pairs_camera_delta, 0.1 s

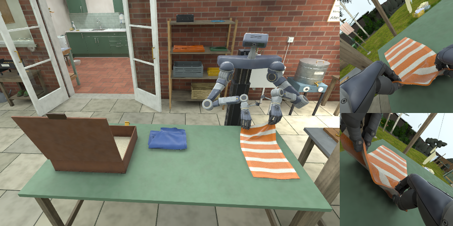R 628 118 1498, 8 93 35, -15 36 -92, 0, tips 15 44 122, 21 58 126, 4 54 124, -13 51 122, -28 53 109. L 771 75 1424, -9 87 48, 18 -46 87, 0, tips 16 -40 125, 21 -52 126, 5 -51 126, -13 -47 122, -27 -49 110. Base. Camera 1744, -2 -85 -52

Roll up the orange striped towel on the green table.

R: position x=-8 y=-8 z=-9 rotation rx=+2.1 ry=-2.2 rz=-1.9 thumb thumb_x=+3 thumb_y=+21 thumb_z=-11 index index_x=-1 index_y=-19 index_z=-7 middle middle_x=+1 middle_y=-6 middle_z=-3 ring ring_x=+0 ring_y=+0 ring_z=+0 little little_x=+0 little_y=+0 little_z=+0 | L: position x=+0 y=+4 z=+5 rotation rx=+0.9 ry=-0.1 rz=+0.1 thumb thumb_x=+4 thumb_y=-35 thumb_z=-17 index index_x=-2 index_y=+20 index_z=-9 middle middle_x=+0 middle_y=+10 middle_z=-5 ring ring_x=+0 ring_y=+0 ring_z=+0 little little_x=+0 little_y=+0 little_z=+0 | base forward=+0 left=+0 turn_left=+0.0
